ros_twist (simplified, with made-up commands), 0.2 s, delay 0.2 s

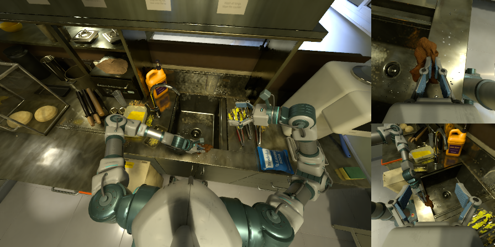R 412 -151 1232, 30 83 -47, 94 -35 -1, 96. L 356 -65 882, 13 -70 -70, -98 -17 0, 5. Base. Camera 71 7 1667, 51 7 -85, 13 -99 0

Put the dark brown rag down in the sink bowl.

right_twist: {linear: {x: 0.000, y: 0.000, z: 0.000}, angular: {x: 0.00, y: 0.00, z: 0.00}}
right_gripper: {position: 0.096}
left_twist: {linear: {x: 0.057, y: 0.002, z: 0.075}, angular: {x: 0.05, y: 0.04, z: 0.11}}
left_gripper: {position: 0.007}
cmd_vel: {linear: {x: 0.000, y: 0.000}, angular: {z: 0.00}}
